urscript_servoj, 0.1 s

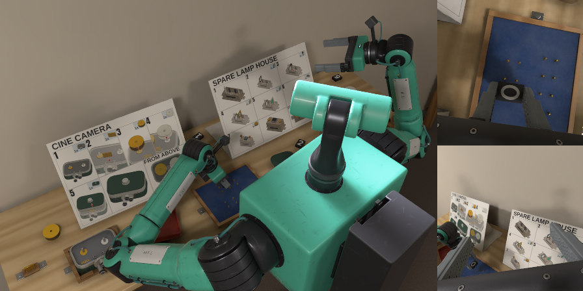R joints 9 51 56 141 -83 88 5, 383 -393 458, 84 47 -29, 50 -87 4, 110. L joints 50 18 -67 106 -116 83 -23, 471 -70 60, -6 -41 -91, -99 15 0, 36. Torso joints 665. Base. Camera -303 579 1298, 53 -44 -73, -65 -76 -2
servoj([0.1533, 0.8882, 0.9711, 2.4585, -1.4562, 1.5351, 0.0926]) # right
rq_move(0) # right
servoj([0.8658, 0.3195, -1.1688, 1.8445, -2.0223, 1.4527, -0.4082]) # left
rq_move(172) # left
set_torso([0.665])
set_base([0.000, 0.000, 0.0000])

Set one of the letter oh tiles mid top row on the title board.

servoj([0.8642, 0.3132, -1.1730, 1.8403, -2.0275, 1.4502, -0.4056]) # left
rq_move(186) # left
set_base([0.000, 0.000, -0.0004])
